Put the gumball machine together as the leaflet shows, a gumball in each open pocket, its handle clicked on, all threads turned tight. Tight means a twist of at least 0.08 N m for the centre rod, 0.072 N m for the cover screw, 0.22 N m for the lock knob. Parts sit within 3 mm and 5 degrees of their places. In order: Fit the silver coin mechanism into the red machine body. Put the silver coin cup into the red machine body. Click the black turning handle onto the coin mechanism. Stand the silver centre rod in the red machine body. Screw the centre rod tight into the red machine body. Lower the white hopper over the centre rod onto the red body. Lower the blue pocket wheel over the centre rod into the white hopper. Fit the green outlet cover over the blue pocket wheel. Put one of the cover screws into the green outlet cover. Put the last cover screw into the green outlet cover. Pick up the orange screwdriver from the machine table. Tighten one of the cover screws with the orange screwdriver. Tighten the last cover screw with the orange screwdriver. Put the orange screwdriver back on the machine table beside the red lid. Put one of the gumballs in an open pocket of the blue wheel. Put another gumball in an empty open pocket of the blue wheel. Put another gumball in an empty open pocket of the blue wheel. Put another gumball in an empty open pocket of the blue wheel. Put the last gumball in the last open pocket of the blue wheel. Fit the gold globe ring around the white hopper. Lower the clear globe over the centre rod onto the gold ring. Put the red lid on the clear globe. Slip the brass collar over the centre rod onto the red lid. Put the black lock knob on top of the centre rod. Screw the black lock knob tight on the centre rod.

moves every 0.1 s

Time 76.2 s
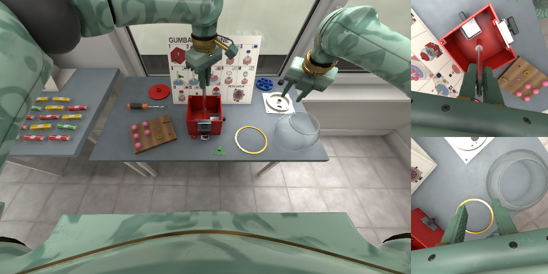C560 R579584340511598518587500450040e623540279 L503578351501600500429501429012e447513305 E500560

L499499499500522500500
L499499499500543500500
L499499499500553500500
L499499499500555500500e497510502
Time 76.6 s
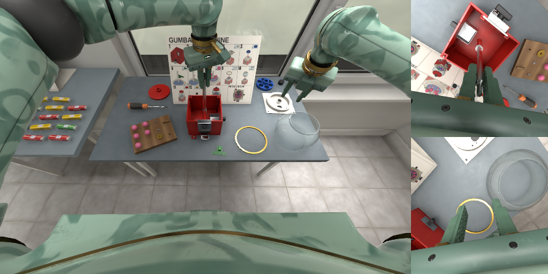C560 R579584340511598518587500450040e624540279 L503578351501600500408501461012e445517306 E500560

L500499499500554500500
L500499499499554500500
L500499499499554500500
L500499499500554500500
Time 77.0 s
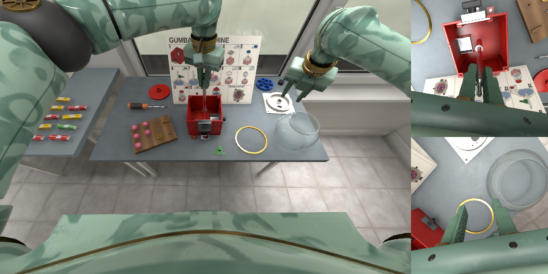C560 R579584340511598518587500450040e624540279 L502578351501600500412501547012e445522307 E500560

L501499499500554500500
L501499500500554500500
L501499499500555500500
L501499499500554500500
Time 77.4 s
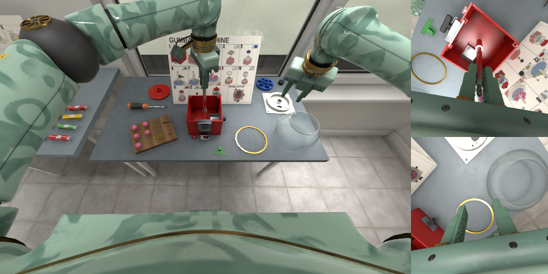C560 R579584340511598518587500450040e624540279 L502578351501600500470500595012e444528307 E500560

L502499499499554500500
L502499499499554500500
L502499499500554500500
L502499499500554500500
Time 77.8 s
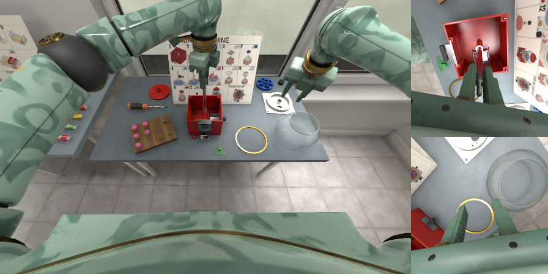C560 R579584340511598518587500450040e624540279 L502578352500600500545500589012e445533307 E500560

L502499499499554500500
L502498498499554500500
L502498498499555500500
L502498498499554500500
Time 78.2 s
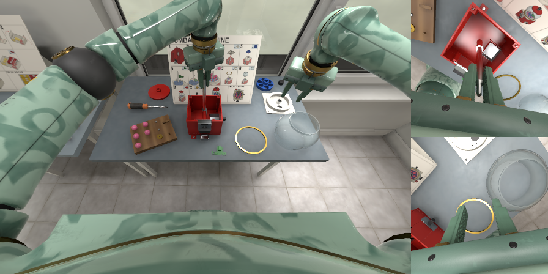C560 R579584340511598518587500450040e624540279 L502579352500600500595500532012e447538307 E500560

L502498498499554500500
L502498498499555500500
L502498498499555500500
L502498498500555500500
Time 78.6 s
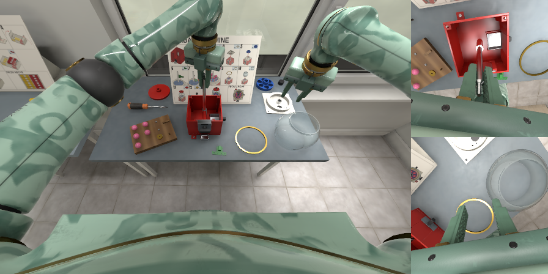C560 R579584340511598518587500450040e624540279 L502579352501600500594499465012e449542306 E500560

L502498498500554500500
L501498498500554500500
L501498498500554500500
L501498498500551500512
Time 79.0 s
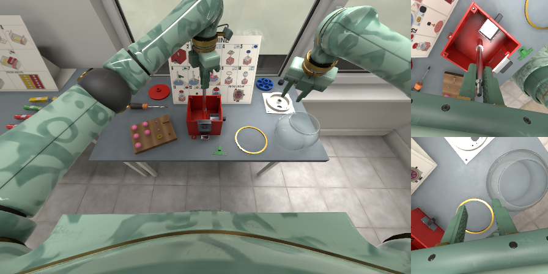C560 R579584340511598518587500450040e624540279 L503579351501600500532500405012e451547305 E500560

L501498498500537500500
L501498499500521500500
L500500500500509500500
hold
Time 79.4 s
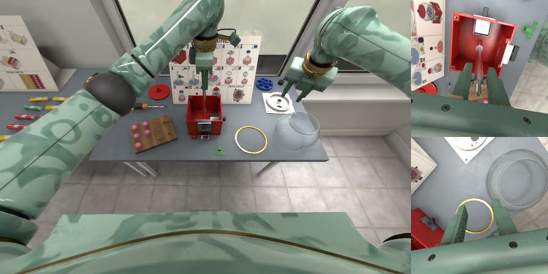C560 R579584340511598518587500450040e623540279 L503578351501600500495500400024e453548305 E500560

hold
hold
L500499499
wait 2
L500499499500478500500
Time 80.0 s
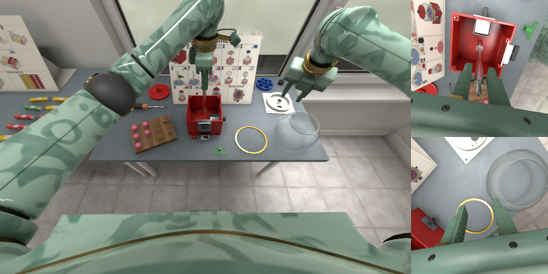C560 R579584340511598518587500450040e624540279 L503578351501600500498500400024e453548305 E500560

L500500499500457500500
L499500500500447500500
L499499500500446500500
L499499500500446500500
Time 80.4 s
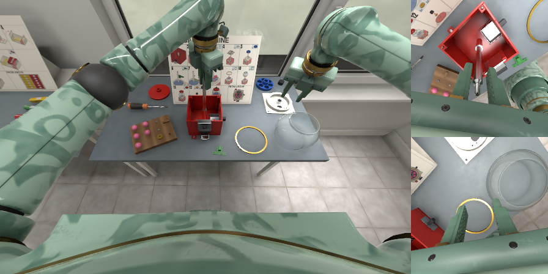C560 R579584340511598518587500450040e624540279 L503578351500600500567500425024e450544306 E500560

L499499500500446500500
L499499500500446500500
L500500499501446500500
L500500499501446500500
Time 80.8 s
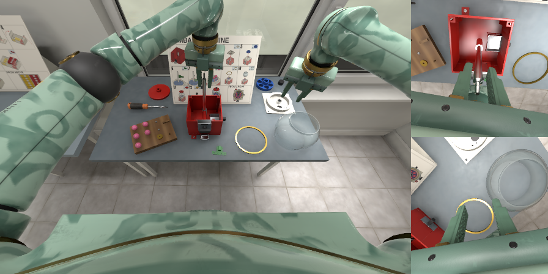C560 R579584340511598518587500450040e624540279 L503579351500600500600500495024e448539307 E500560

L499499499500446499500
L499499499500446499500
L499499499500445500500
L499499499500446500500
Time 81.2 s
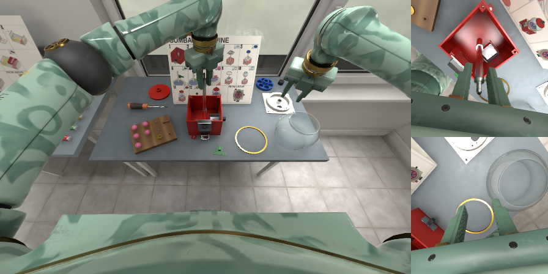C560 R579584340511598518587500450040e624540279 L503579351501600500581499559024e446535307 E500560

L499499499500447500500
L499500499500446500500
L500499499500446500500
L500499499500446500500
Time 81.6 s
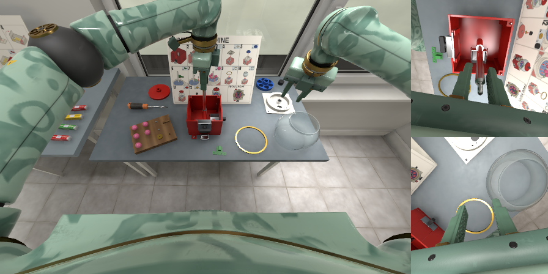C560 R579584340511598518587500450040e624540279 L502578351501600500507500600024e445530307 E500560

L500499499500446500500
L499499499500446500500
L500500499500446500500
L500500499500446500500
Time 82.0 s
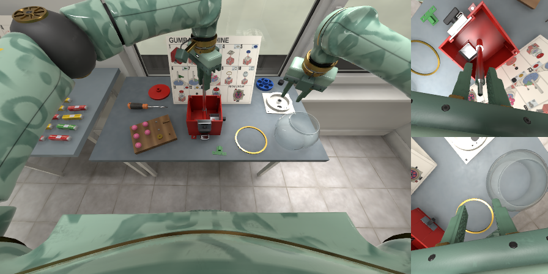C560 R579584340511598518587500450040e624540279 L503579351501600500434501575024e444525307 E500560

L500499499500446500500
L500499499500446500500
L500499499500446500500
L500499499500446500500
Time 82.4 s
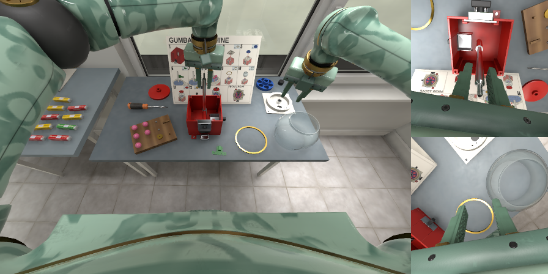C560 R579584340511598518587500450040e624540279 L503578351501600500400501508024e445520307 E500560

L500499500500446500500
L500499500500446500500
L500500499500449500476
L500499499500463500500
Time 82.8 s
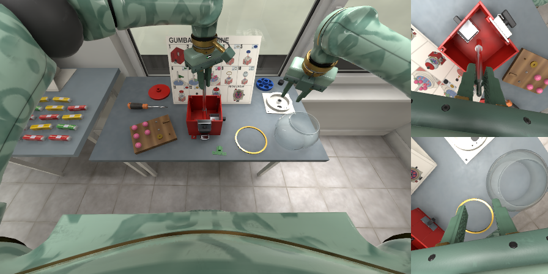C560 R579584340511598518587500450040e624540279 L503578351501600500421501438013e447515306 E500560

L500499499500479500500
L499499499500491501500
hold
hold
hold
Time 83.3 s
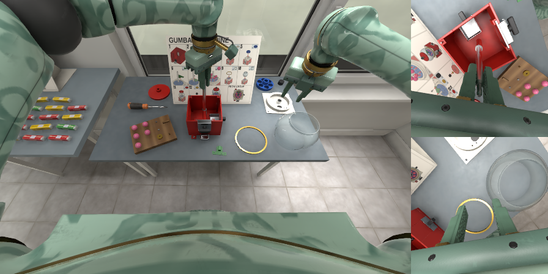C560 R579584340511598518587500450040e623540279 L503578351501600500430501429012e447514305 E500560

hold
L499499499500522500500
L499499499500544500500
L499499499500554500500
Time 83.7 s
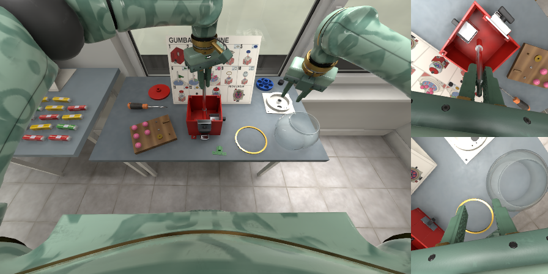C560 R579584340511598518587500450040e624540279 L503578351501600500407501462012e446516306 E500560

L500499499500554500500
L500499499500554500500e498510502
L500499499499554500500
L500499499499555500500
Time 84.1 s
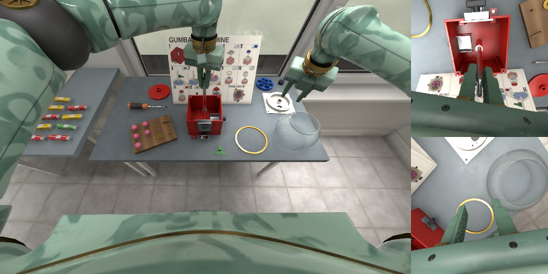C560 R579583340511598518587500450040e624540279 L503578351501600500404501529012e445521307 E500560

L500499499500556500500
L501499499500554500500
L501498499500554500500
L501498499500555500500
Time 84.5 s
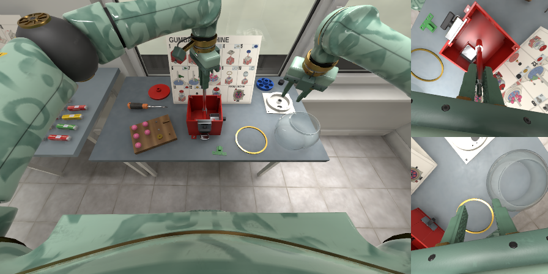C560 R579583340511598518587500450040e624540279 L502578351501600500453500588012e444526307 E500560

L501498499499554500500
L502498499499555500500
L502498499500555500500
L502498499500554499500
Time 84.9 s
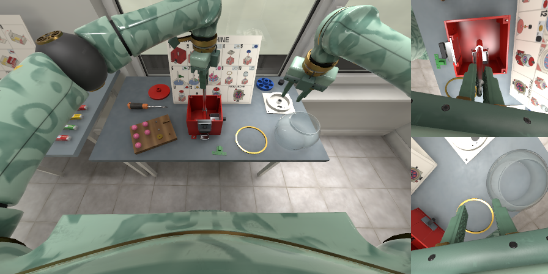C560 R579583340511598518587500450040e624540279 L502578351500600500539500592012e445532307 E500560

L502498499499555499500
L502498498499555500500
L502498498500552500500
L502498498500538500500
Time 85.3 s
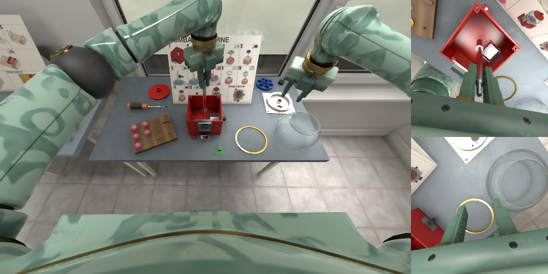C560 R579583340511598518587500450040e624540279 L502579352500600500591499541012e446537307 E500560

L502498498500522500500
L502498498499509500500
hold
hold
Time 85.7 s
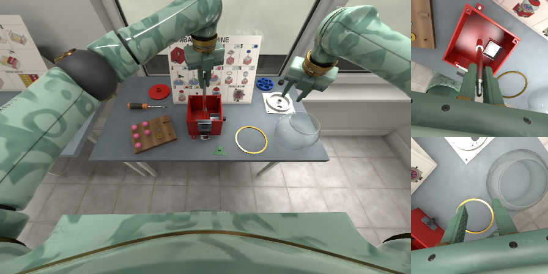C560 R579583340511598518587500450040e624540279 L502579352500600500596500529012e447538307 E500560

L502498498500510500500
L502498498500521500500
L502498498500526500500
L502498498500526500500
